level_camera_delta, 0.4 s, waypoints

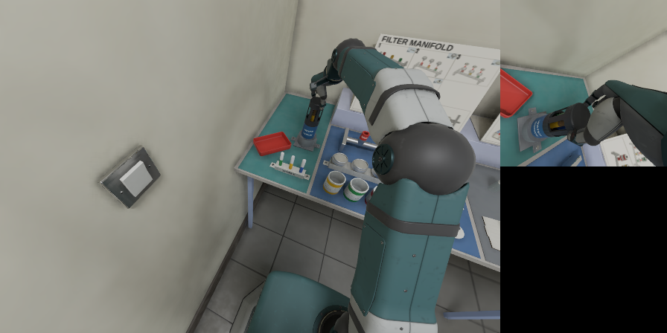R 254 404 638, 19 98 5, -18 -1 98, 33, tips 14 13 124, 15 79 125, 6 44 63. Base. Camera 616, 0 78 63, 100 0 0

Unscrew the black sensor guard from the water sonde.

R497500497522446448485t500527494i502472494m500500500 B500500500
